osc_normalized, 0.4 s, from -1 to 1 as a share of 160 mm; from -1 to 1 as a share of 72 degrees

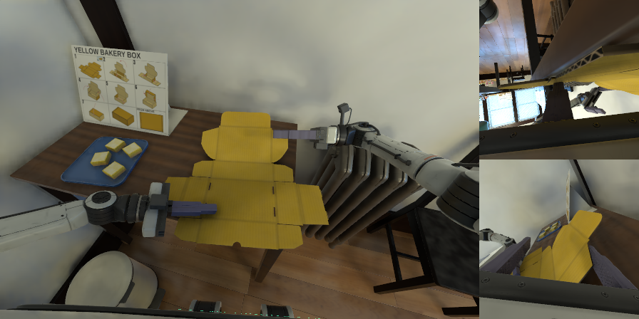R 608 -98 881, 10 99 -10, 75 -14 -64, 120. L 370 94 798, 20 -92 -34, 98 20 1, 0. Base. Head 3 49. Camera 146 3 1269, 66 3 -75, 5 -100 0

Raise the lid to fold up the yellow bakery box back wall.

[-0.020, -0.020, 0.098, 0.077, 0.075, -0.004, -0.87, 0.000, 0.000, 0.000, 0.000, 0.000, 0.000, 1.00, 0.000, 0.000, 0.000, 0.000, 0.000]
